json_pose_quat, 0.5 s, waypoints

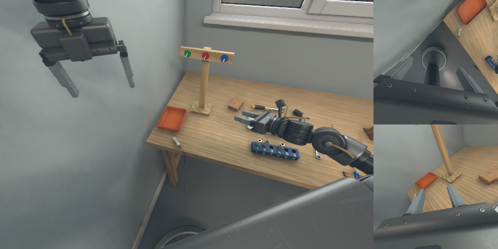R 490 -384 189, 84 45 -30, 42 -89 -19, 54. L 451 72 459, 0 0 -100, 0 -100 0, 110. Camera 125 -23 653, 63 -19 -75, -29 -96 0
{"right": {"position": [0.490, -0.384, 0.189], "rotation": [0.202, -0.797, -0.119, -0.557], "gripper": 0.054}, "left": {"position": [0.451, 0.072, 0.459], "rotation": [0.000, -1.000, 0.000, 0.000], "gripper": 0.110}}

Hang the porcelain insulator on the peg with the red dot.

{"right": {"position": [0.494, -0.356, 0.183], "rotation": [0.187, -0.813, -0.121, -0.538]}}
